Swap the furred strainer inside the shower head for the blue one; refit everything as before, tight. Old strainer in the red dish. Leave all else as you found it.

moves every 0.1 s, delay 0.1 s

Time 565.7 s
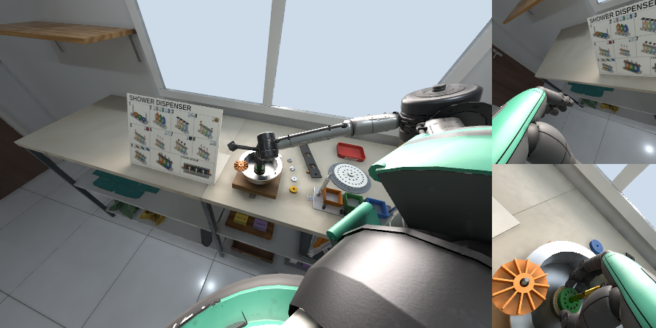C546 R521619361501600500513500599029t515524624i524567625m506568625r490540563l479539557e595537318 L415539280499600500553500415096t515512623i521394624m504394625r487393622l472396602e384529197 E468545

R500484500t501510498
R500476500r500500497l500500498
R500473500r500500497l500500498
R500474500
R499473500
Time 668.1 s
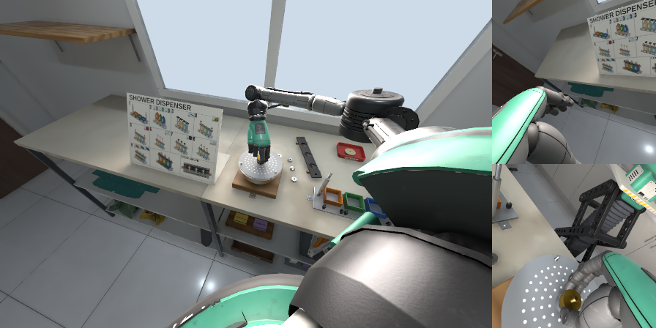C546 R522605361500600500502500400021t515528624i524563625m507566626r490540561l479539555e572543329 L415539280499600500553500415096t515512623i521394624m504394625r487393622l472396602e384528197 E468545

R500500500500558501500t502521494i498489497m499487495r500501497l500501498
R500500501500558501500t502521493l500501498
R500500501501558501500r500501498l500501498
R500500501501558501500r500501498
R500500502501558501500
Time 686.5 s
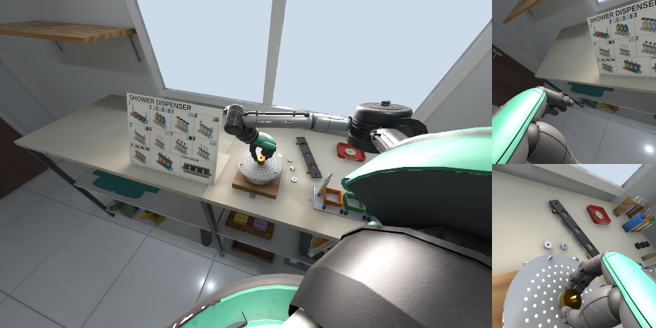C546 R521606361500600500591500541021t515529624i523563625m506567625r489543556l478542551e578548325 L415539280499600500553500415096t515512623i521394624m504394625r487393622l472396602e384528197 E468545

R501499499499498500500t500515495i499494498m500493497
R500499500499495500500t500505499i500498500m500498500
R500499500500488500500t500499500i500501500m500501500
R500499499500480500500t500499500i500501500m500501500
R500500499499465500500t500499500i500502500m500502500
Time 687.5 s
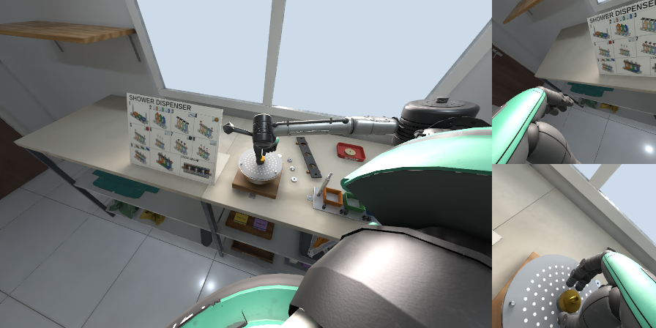C546 R521606361501600500519500598040t515519624i524572625m506575625r490542557l478542553e595542317 L415539280499600500553500415096t515512623i521394624m504394625r487393622l472396602e384529197 E468545

R501499499500444501500r501497504
R501499499500447500500i500501500r501498503l500500502
R501499500500452501500r500499503l500500502
R501500500500457501500
R501499501500460501500m501500500r500501503l501499502
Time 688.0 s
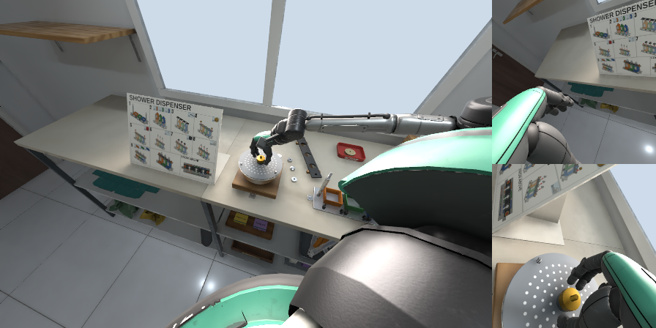C546 R521606361501600500434501575043t515518624i524575625m506576625r490539564l478540558e609535305 L415539280499600500553500415096t515512623i521394624m504394625r487393622l472396602e384529197 E468545

R501499502500462501500r500501501
R500499502500461501500r500501501
R500500501500458500500
R500500500500454500500
R500500500500449500500e477507524
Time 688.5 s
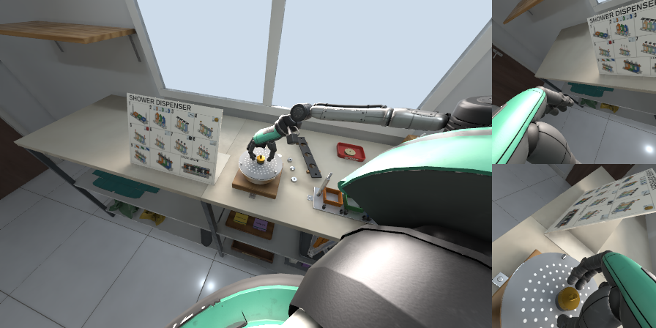C546 R521606361501600500401501515043t515518624i524575625m507576625r490540566l479539560e607536306 L415539280499600500553500415096t515512623i521394624m504394625r487393622l472396602e384529197 E468545

R500500500499445500500
R500498501500443500500
R500500500499442500500
R500500500500442499500
R500500500500442499500
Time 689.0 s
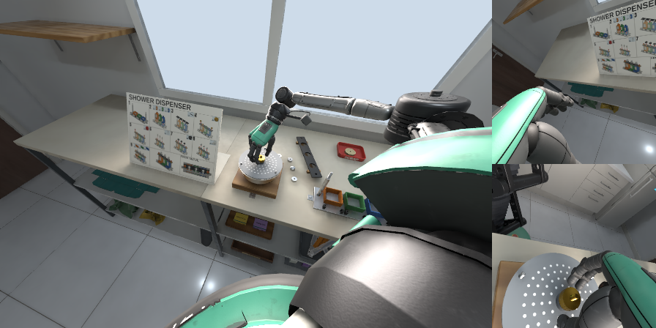C546 R522606361499600500431499427043t515518624i524575625m507576625r490540566l479539560e592540319 L415539280499600500553500415096t515512623i521394624m504394625r487393622l472396602e384528197 E468545

R500500500500443499500
R500500501500443498500e458500516
R500500501501442498500
R500499501501445498500
R501500500500464499500
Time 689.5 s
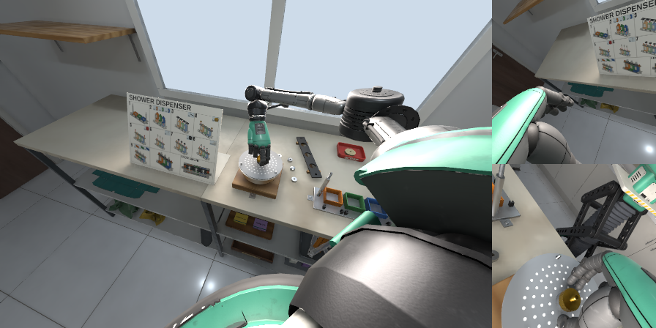C546 R522606361499600500523500403043t515518624i524575625m507576625r490540566l479539560e572542329 L415539280499600500553500415096t515512623i521394624m504394625r487393622l472396602e384528197 E468545

R501500500
R501500501501497499500
hold
R500500500
Rt500505500i500495500m500495500
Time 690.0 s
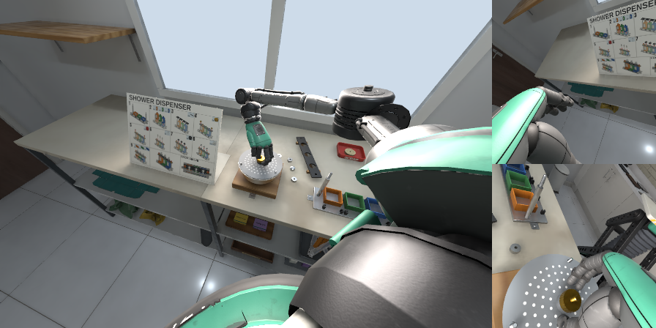C546 R522606361500600500544500410043t515518624i524575625m507576625r490540566l479539560e568542330 L415539280499600500553500415096t515512623i521394624m504394625r487393622l472396602e384528197 E468545

hold
Rt500505500i500495500m500495500
Rt500505500i500495500m500495500
Rt500504500i500495500m500495500
Rt500505500i500495500m500495500
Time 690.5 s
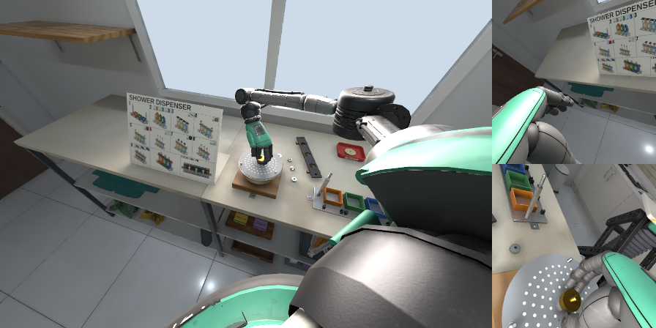C546 R522606361500600500544500410027t515525625i524567625m507568626r490540566l479539560e568542330 L415539280499600500553500415096t515512623i521394624m504394625r487393622l472396602e384528197 E468545

Rt500505500i500495500m499500500
Rt500502500i500495500
Ri500499500m500498499
Rt501510498i499497499m500493498r500500499l500500499
Rt501517495i499493498m500490497r500500497l500500497
Rt502519494i499491497m500489496l501500497
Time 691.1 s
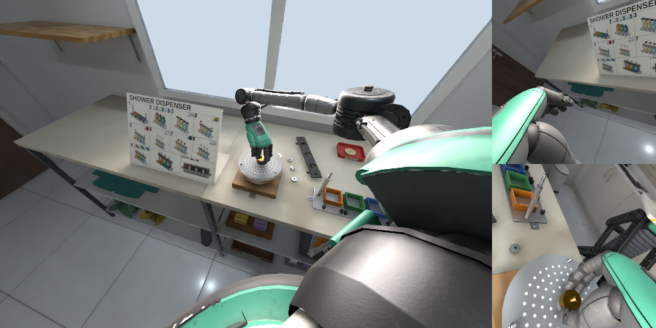C546 R522606361500600500544500410023t515528625i524564626m506567625r490540565l479539559e568542330 L415539280499600500553500415096t515512623i521394624m504394625r487393622l472396602e384528197 E468545

R500500500500505500500t502520494i499490497m500489496r500500497
R500500500500513500500m499488496r500500497l501501497
R500500500500527500500t501520494
R500500499500542501500r500500497l500500498e520499495
R500500499500553501500t502521493i498490497m500487496r500500497l500500498
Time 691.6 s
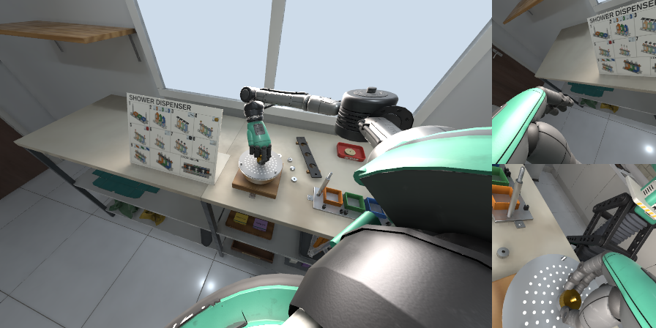C546 R522606361500600500520500402021t515529625i524563625m506567625r490540561l479540555e569543329 L415539280499600500553500415096t515512623i521394624m504394625r487393622l472396602e384528197 E468545

R500500500500557501500l500500498
R500500500501558501500r500501498l500501498
R500501500501558500500
R499501501501558501500e545488475
R499501501500558501500m499487495r499501499l500501499
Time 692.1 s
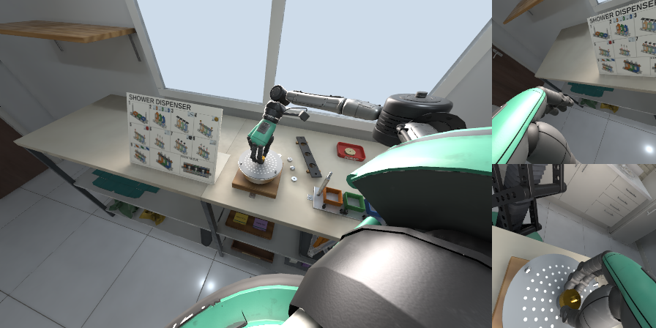C546 R522606361501600500429501429021t516529624i524563625m507567626r491541557l479541552e588542322 L415538280499600500553500415096t515512623i521394624m504394625r487393622l472396602e384528197 E468545

R500501501501558501500
R500501501501557501500
R500500502501553501500t500521493r500502499
R500500502501547501500
R500500501501542500500
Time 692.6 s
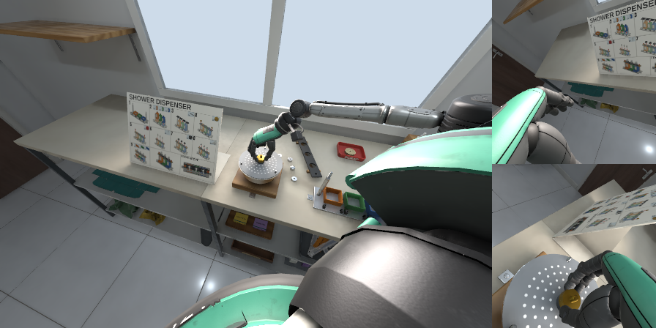C546 R521606361500600499402500518021t516529624i524563625m507566626r490542556l478542551e606536308 L415538280499600500553500415096t515512623i521394624m504394625r487393622l472396602e384528197 E468545

R500500501501539500500
R500500501500538500500
R500500501500539500500
R499500501500542500500
R499500501500546500500
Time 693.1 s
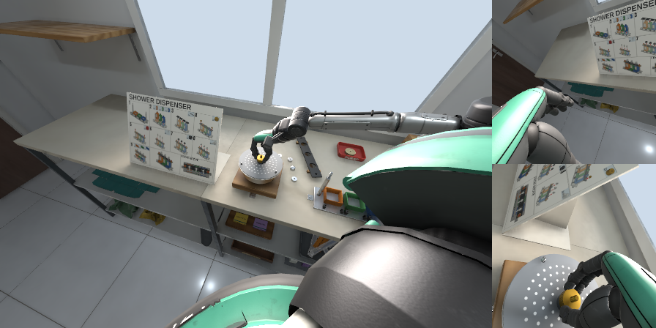C546 R521606361500600499436501577021t516529624i524563625m507566626r490543556l478542551e610534304 L415538280499600500553500415096t515512623i521394624m504394625r487393622l472396602e384528197 E468545

R500500501500552500500
R500500502501552500500
R501500502501545500500e472509525
R501500501500538499500
R502500501500535499500t506522493i498492497
